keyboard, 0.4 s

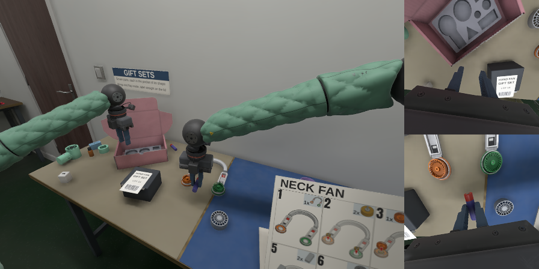R -19 451 479, 0 100 -1, 97 0 -24, 16. L -350 381 671, 0 100 0, 84 0 -54, 36. Base. Camera 551, 0 46 89, 100 0 0

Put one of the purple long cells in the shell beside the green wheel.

R> d66 f4 w71 e3 x7
